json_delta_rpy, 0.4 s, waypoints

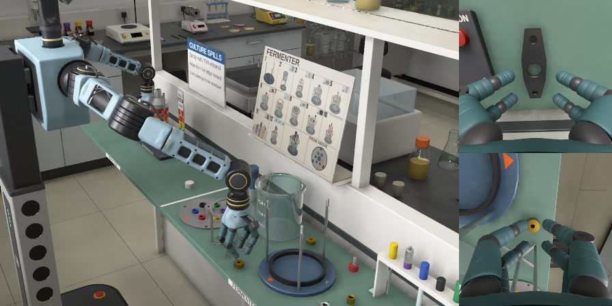R 311 -679 66, 0 0 -100, -100 1 0, 18, tips 18 -17 131, 19 17 131, -19 17 131, -19 -17 131. L 524 401 50, 0 0 -100, 6 100 0, 51, tips 18 33 117, 19 -34 117, -19 -33 117, -19 33 117. Base. Camera -375 -1780 925, 47 78 -41, 86 -52 0

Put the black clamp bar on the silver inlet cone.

{"right": {"position": {"x": 0.1, "y": -0.1, "z": -0.1}, "index": {"index_x": 0.0, "index_y": 0.3, "index_z": 0.1}, "middle": {"middle_x": 0.0, "middle_y": -0.4, "middle_z": 0.1}, "ring": {"ring_x": 0.0, "ring_y": 0.0, "ring_z": 0.3}}, "left": {"position": {"x": -4.0, "y": -1.1, "z": -50.3}, "rotation": {"roll": 0.2, "pitch": -0.1, "yaw": 2.5}, "thumb": {"thumb_x": 0.0, "thumb_y": 0.2, "thumb_z": 0.0}, "index": {"index_x": 0.0, "index_y": -0.2, "index_z": 0.7}, "middle": {"middle_x": 0.0, "middle_y": -0.1, "middle_z": 0.5}, "ring": {"ring_x": 0.0, "ring_y": 0.3, "ring_z": 0.1}}, "base": {"forward": 0.0, "left": 0.1, "turn_left": 0.0}}
